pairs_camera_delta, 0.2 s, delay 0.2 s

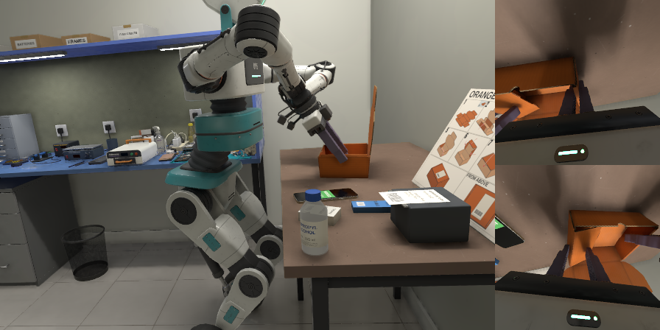R 287 -33 1029, 62 75 24, 27 -49 83, 42. L 340 -43 1200, 65 76 -1, 30 -25 92, 8. Base. Camera 303, -8 -97 -23

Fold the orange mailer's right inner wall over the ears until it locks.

R: position x=-1 y=+33 z=+4 rotation rx=-14.8 ry=+2.8 rz=-1.9 grip=-18 | L: position x=+0 y=+0 z=+0 rotation rx=-0.1 ry=-0.1 rz=+0.3 grip=-8 | base forward=+0 left=+0 turn_left=+0.0
